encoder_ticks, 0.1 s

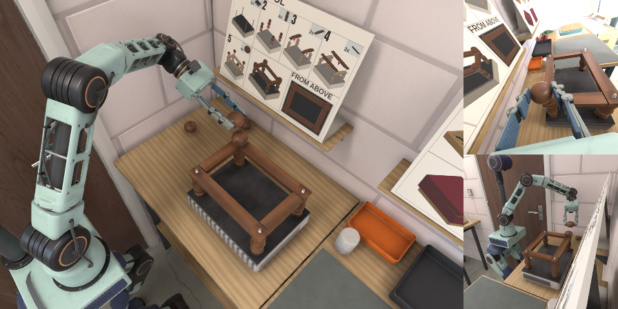R joints -18 31 11 86 -63 90 -59, 577 -2 267, 21 -85 -49, -97 -24 0, 50. Torso joints 286. Base. Camera 130 -486 924, 42 46 -79, 73 -68 -1
1844,2405,2175,3026,1329,3074,1381,50,286,0,0,2048

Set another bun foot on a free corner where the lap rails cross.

1874,2338,2164,3107,1336,3056,1382,40,286,0,0,2048
